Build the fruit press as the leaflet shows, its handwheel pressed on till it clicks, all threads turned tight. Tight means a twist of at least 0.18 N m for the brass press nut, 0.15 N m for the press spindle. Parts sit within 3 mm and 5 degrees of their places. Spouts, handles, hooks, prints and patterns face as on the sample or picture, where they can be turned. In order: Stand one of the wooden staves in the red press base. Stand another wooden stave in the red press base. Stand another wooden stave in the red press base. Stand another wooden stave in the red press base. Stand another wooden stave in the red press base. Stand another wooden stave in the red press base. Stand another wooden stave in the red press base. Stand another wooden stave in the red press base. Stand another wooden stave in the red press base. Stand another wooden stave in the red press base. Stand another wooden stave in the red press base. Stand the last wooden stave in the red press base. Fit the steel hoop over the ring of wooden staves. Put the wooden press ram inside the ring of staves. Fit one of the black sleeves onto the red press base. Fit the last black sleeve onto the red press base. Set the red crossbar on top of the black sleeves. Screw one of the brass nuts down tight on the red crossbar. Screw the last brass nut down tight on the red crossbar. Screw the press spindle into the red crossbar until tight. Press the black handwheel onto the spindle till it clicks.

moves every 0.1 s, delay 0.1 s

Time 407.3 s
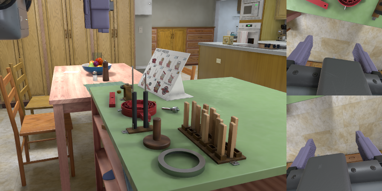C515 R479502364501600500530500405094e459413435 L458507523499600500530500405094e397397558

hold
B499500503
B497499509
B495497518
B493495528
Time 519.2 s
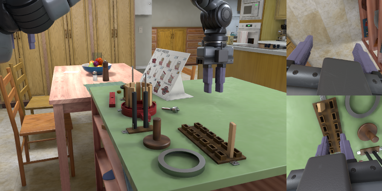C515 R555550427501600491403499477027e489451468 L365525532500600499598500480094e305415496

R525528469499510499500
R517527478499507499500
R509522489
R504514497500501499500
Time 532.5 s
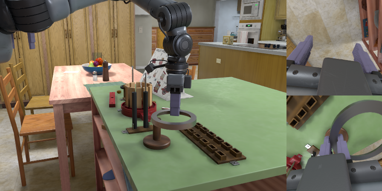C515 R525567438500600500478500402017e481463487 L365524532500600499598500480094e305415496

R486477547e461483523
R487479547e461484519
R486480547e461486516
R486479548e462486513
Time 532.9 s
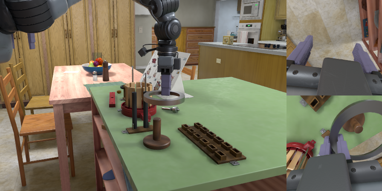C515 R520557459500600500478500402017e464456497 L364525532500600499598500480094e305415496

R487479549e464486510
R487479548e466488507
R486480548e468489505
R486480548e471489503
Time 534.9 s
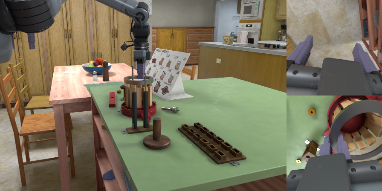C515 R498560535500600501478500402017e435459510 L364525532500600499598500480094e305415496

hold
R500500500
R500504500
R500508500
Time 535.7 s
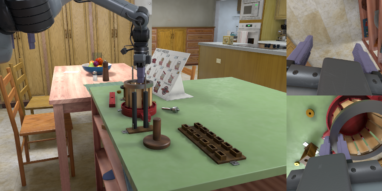C515 R498565535500600500478500402017e435462511 L364525532500600499598500480094e305415496

R500505500
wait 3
R500500500500500500513
hold
hold
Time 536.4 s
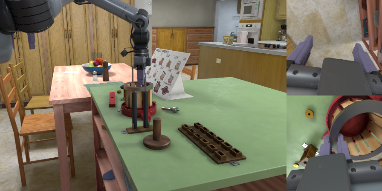C515 R498567535500600500478500402017e436463511 L364525532500600499598500480094e305415496

hold
hold
hold
R500496500
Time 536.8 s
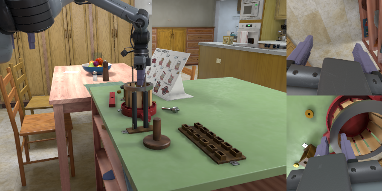C515 R498567535500600500478500402030e436463511 L365525532500600499598500480094e305415496

R500491500
R503484496500500500514
R508479490
R515481481
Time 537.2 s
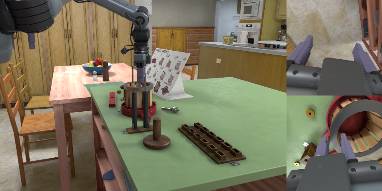C515 R499563534500600500478500402030e435461510 L364525532500600499598500480094e305415496

R523488469e514491494
R526495460e518494494
R526499457e519498495
R523502456e519502496
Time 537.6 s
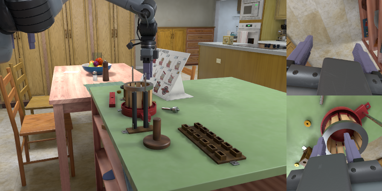C515 R507557522500600500478500402044e440457508 L365525532500600499598500480094e305415496

R521502454e519501495
R518501453e519501494
R515501452e518501494
R511502451e518502494
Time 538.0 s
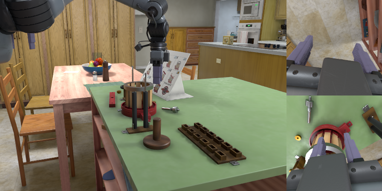C515 R517558502500600500478500402044e449458506 L365525532500600499598500480094e305415496

R508502451e518502494
R505503451e517503494
R501503450e517503493
R497504450
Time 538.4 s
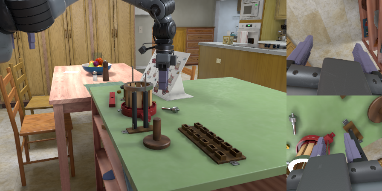C515 R520559480500600500478500402044e456458503 L365525532500600499598500480094e305415496

R494505450
R491507451
R488508452
R487511455e522507488
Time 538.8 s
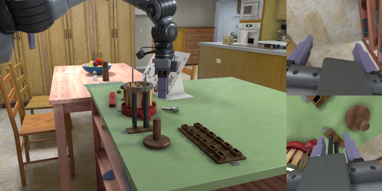C515 R518561458500600500478500402044e464461499 L365525532500600499598500480094e305415496

R486515460
R489516471
R493515484500500501500
R497511494
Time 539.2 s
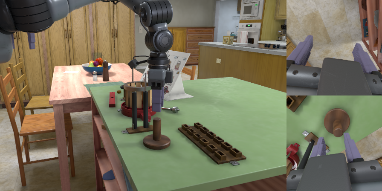C515 R512567441500600500478500402044e473465495 L365525532500600499598500480094e305415496

hold
hold
hold
R502505500
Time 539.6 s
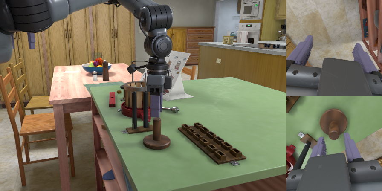C515 R511570439500600500478500402044e475467494 L364525532500600499598500480094e305415496

R502511500
R501518500
R501522500
R500520500
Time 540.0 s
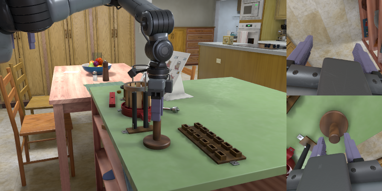C515 R512574439500600500478500402044e477470494 L365525532500600499598500480094e305415496

R500513500
R500506500
hold
hold
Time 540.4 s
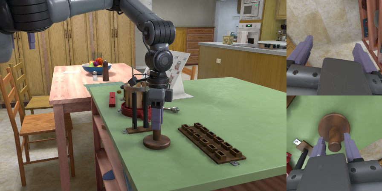C515 R512580439500600500478500402044e479473493 L364525532500600499598500480094e305415496

R500500500500500500460
R500500500500500500460
R500500500500500500460
hold
R500500500500500500469
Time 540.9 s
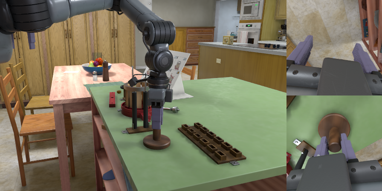C515 R512580439500600500478500402026e479474493 L365525532500600499598500480094e305415496

hold
R500499500
R500493500
R500485500
R500471501
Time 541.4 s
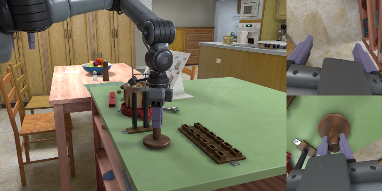C515 R512579439500600500478500402025e478473493 L364525532500600499598500480094e305415496

R500459501e487473502
R500452505
R498450509500500500500
R496452517
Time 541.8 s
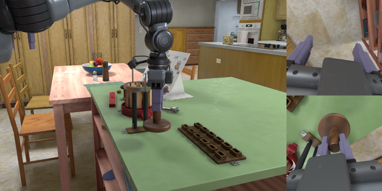C515 R512563440500600500478500402025e473463495 L365525532500600499598500480094e305415496

R495456526e464466505
R494460533e459462502
R493464537e458471504
R491470540e460482506
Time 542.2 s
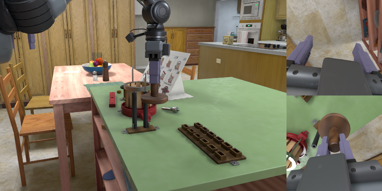C515 R510543451500600500478500402025e457449497 L365525532500600499598500480094e305415496

R491474544e461487506
R491477546e463483500
R490480547500500500500e466479494
R490482548e470485495
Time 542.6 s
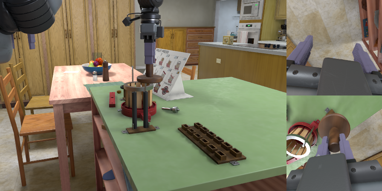C515 R506531470500600500478500402025e440441499 L364525532500600499598500480094e305415496

R490484549e475493498
R490487550e480497499
R490491551e485496498
R490497550e490492494
